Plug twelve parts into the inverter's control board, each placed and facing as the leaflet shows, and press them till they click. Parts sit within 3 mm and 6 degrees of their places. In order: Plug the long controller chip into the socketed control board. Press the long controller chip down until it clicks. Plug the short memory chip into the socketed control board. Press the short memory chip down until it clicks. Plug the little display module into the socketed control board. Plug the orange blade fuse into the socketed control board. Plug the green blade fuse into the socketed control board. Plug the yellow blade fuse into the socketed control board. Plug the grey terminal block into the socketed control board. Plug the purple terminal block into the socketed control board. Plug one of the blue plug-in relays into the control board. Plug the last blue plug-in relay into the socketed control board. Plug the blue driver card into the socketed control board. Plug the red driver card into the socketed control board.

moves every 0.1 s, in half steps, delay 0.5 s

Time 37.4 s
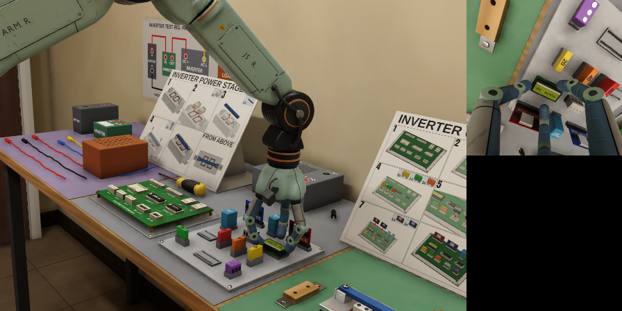C516 R527604466500600500435500576048t500468647i527516647m472516647e464488441

Rt500499500i495498500m504497500
Ri495497500m504497500
Ri499500500m504497500
Rm505498500
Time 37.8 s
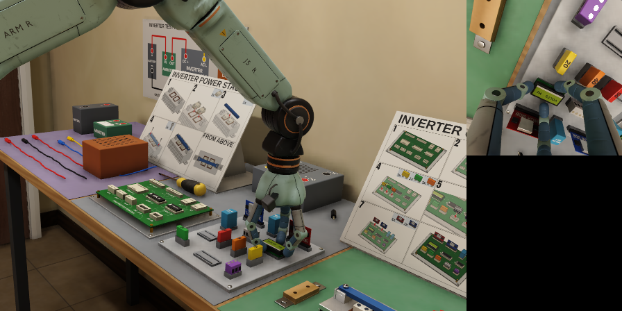C516 R527606466500600500435500576038t500472647i523513647m477513647e464489441

Rt500501499i498499499m502500499
Rt500506498i491495497m507496497
Rt500511496i485492493m512493493
hold
Rt500511496i485492493m514493493
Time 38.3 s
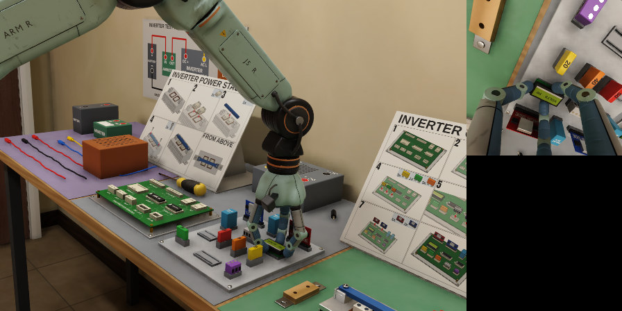C516 R527606466500600500435500576032t500472646i520511647m482510647e464489441

hold
R500498500t500511496i483492492m516492492
R500482500t500513496i481491491m517491491
R498460501
R487442513t500510496i484492492m514493493
R471434528t500508497i486494493m512494494
R445448550
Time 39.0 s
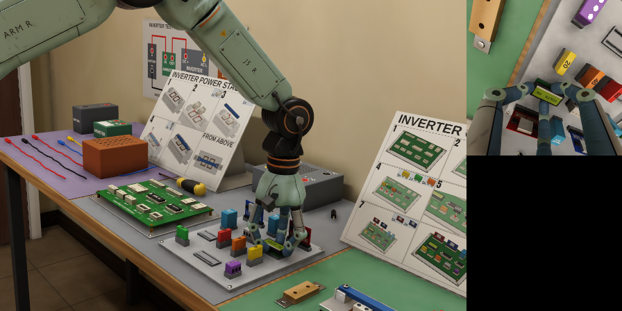C516 R527605466500600500435500576030t500473646i519510647m482510646e464489441

R421470571
R412488582i487493494
R410496583
R410500581m513495494
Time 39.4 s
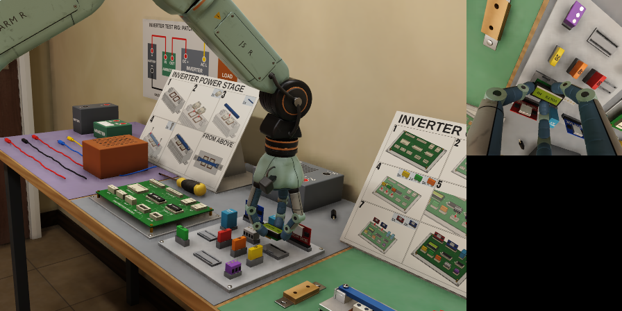C516 R524594469500600500435500576030t500474646i519510647m482510647e459481441

R410500581t500509497i486493493
R410500583t500508497
R410500581t500509497
R410500583t500508497
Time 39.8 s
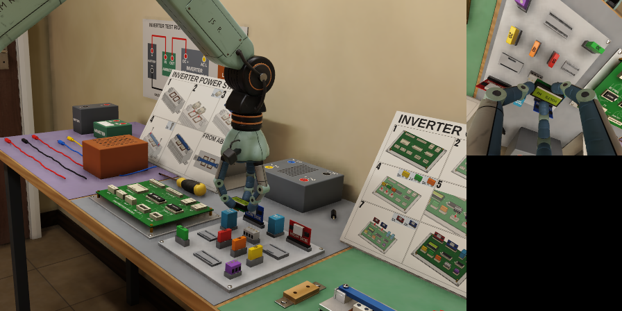C516 R505590486501600500435500576030t500474646i519511647m482510647e448474448

R410500583
R408500583i485493493
R410502581i486494493
R415504578
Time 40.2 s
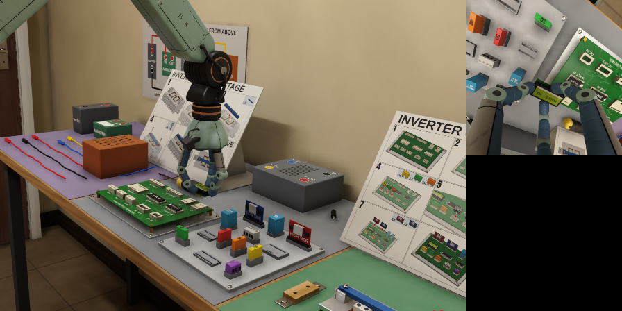C516 R485590504501600500435500576030t500474646i519511647m482510647e439472456

R421510571i485493493m514495494
R434522560i486494493m513495494
R452532544i485493493m514495494
R474538524i486494493m513496494
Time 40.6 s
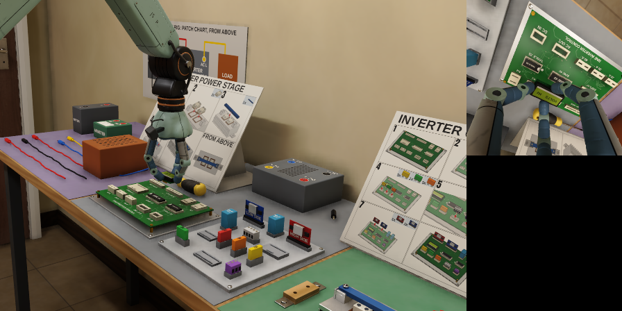C516 R464591522500600500435500576030t500474646i519511647m482510647e430473464

R489534510
R498518501500500500500
R500506500
hold
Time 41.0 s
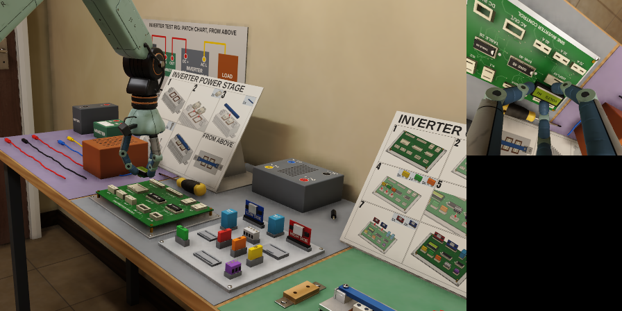C516 R449595535500600500435500576030t500474646i519511647m482510647e424478472

R500500500
hold
R500504498501500502500
R501506496501498504500
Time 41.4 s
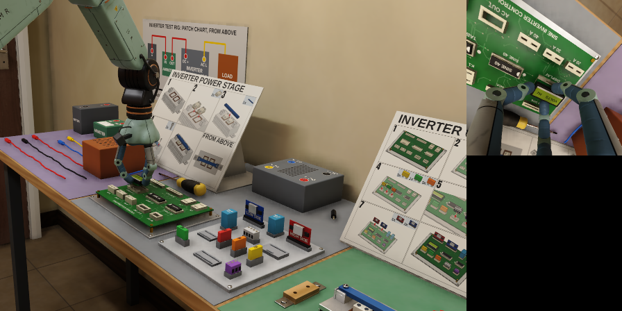C516 R448600537500600500435500576030t500474646i519511647m482510647e425481475

R501506496499498504500
R500506500
R500506500
R500506500
R500506500
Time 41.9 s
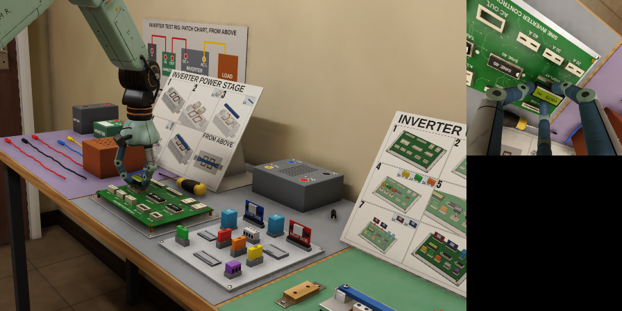C516 R448601536499600500434499575030t500474646i519511647m482510647e425481475

R500508500i484494493m514495494
Rt500509497i482493492m515495493
Rt500510496i481492491m517494492
Rt500511496i480492490m518493492
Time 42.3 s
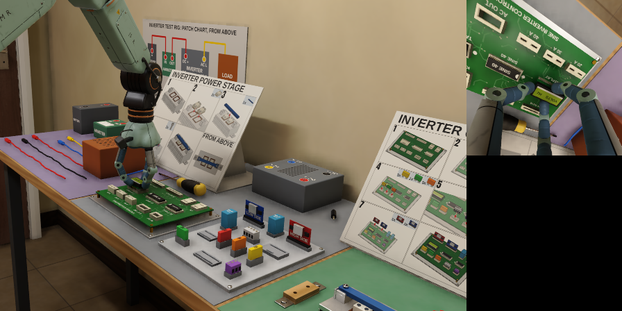C516 R448602536498600500434499575030t500474646i519511647m482511646e426482475

hold
Rt500513495i477490488m521491489
R500512500t500516493i473488485m525489486
R500518500t500517493i473488484m526489485
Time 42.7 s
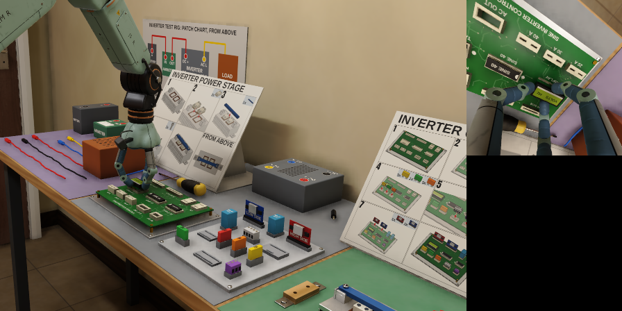C516 R448602536498600500434498575030t500474646i519511647m482510646e426482475

R500522500m525489486
R500526500i472488484
R500530500t500517493i474485485m524486486
R500530500
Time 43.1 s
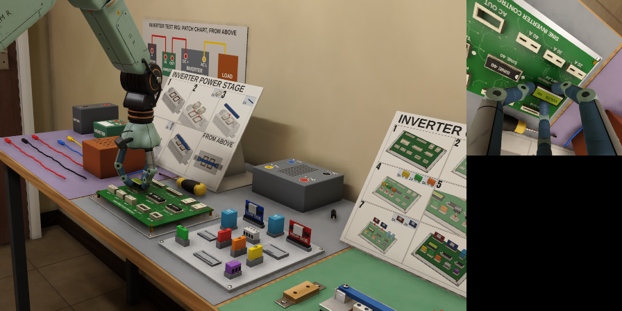C516 R448602536498600500434498575029t500475646i519511647m482510646e426482475

R500532498
hold
hold
R500516498t500516493i477488487m521488488
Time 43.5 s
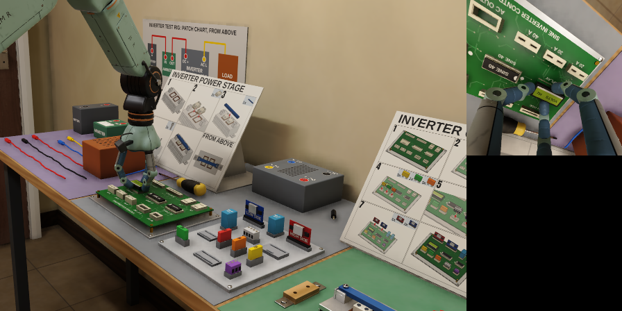C516 R448603536497600501434498575029t500474646i520510646m482510646e426483476

R500504498t500508497i488494494m510495495
R500502500t500499500i502502499m497503500
Rt500495501i507505500m491505501
R500500500t500495501i508506500m490506501
R500500500t500495501i507505501m491506501
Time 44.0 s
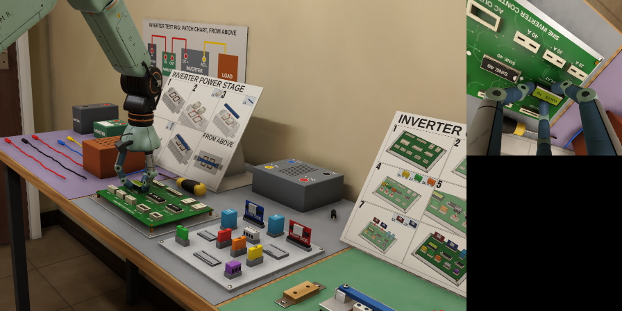C516 R448603536497600501434497575029t500474646i519510646m482510646e426483476

R500496500t500504500i497499500m503498500
R500478498t500507500i492495500m505497500
R506460491t500503499i498498499m503498499
R526452467t500509497i490494496m510494496
